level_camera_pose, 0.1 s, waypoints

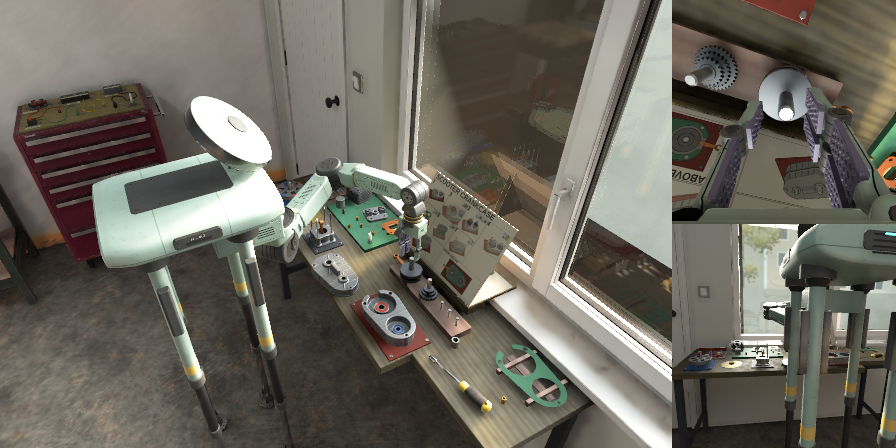R 213 1068 1240, 0 100 -1, -70 0 71, 40. Base. Camera 1209, -3 60 80, 100 4 0
R553767560500600499430500571040 B500500500

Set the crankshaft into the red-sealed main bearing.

R555767562500600500429500570040
